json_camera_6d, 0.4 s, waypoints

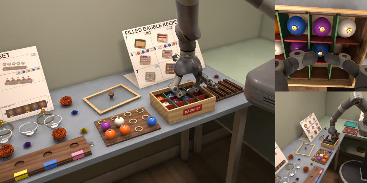R 212 11 1159, 7 87 49, 92 -25 31, 12, tips 0 -19 158, 30 124 157, 0 17 160, -30 124 157. Base. Camera 1455, -7 -87 -49
{"arm": {"position": [0.212, 0.011, 1.159], "rotation": [-0.396, -0.427, 0.813, 0.915, -0.255, 0.312], "gripper": 0.012, "thumb": [0.000, -0.019, 0.158], "index": [0.030, 0.124, 0.157], "middle": [0.000, 0.017, 0.160], "ring": [-0.030, 0.124, 0.157]}, "base": [0.000, 0.000, 0.000]}

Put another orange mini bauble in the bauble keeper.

{"arm": {"position": [0.211, 0.004, 1.154], "rotation": [-0.392, -0.428, 0.814, 0.917, -0.253, 0.309], "gripper": 0.012, "thumb": [0.000, -0.019, 0.158], "index": [0.030, 0.124, 0.157], "middle": [0.000, 0.017, 0.160], "ring": [-0.030, 0.124, 0.158]}, "base": [0.000, 0.000, 0.000]}
